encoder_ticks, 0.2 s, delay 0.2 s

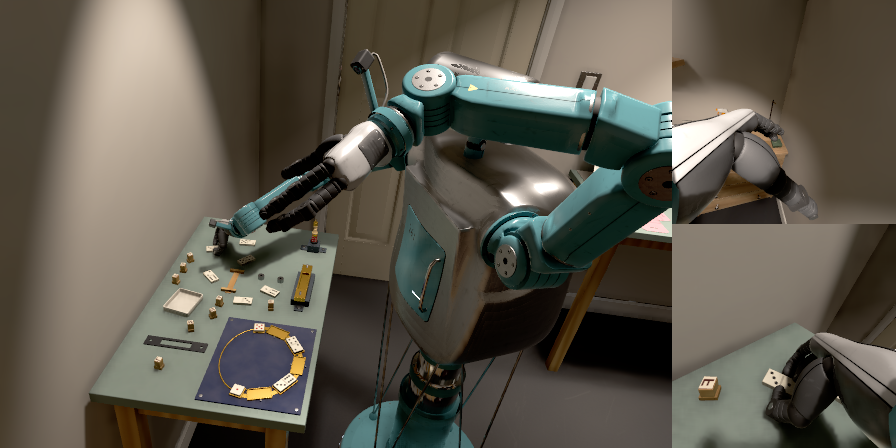R joints 51 47 -67 79 18 -79 141, 559 -444 1, 42 -1 -91, -3 -100 0, 10, tips 17 28 107, 18 63 108, 6 44 73. L joints 9 146 31 116 91 -64 146, 493 276 583, 77 -25 -59, -33 -94 -3, 96, tips 15 12 123, 21 -106 124, 4 -106 125. Torso joints 319. Base. Camera 584 786 863, -26 -81 -52, -96 25 9
2627,2587,1289,2951,2251,1147,3654,10,17,28,107,18,63,108,6,44,73,2153,3713,2400,3368,3083,1316,3715,96,15,12,123,21,-106,124,4,-106,125,319,0,0,2048

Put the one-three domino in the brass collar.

2629,2590,1291,2957,2253,1143,3652,6,17,30,105,19,60,107,6,44,69,2153,3713,2400,3367,3083,1316,3714,96,15,12,123,21,-106,124,4,-106,125,319,0,0,2048
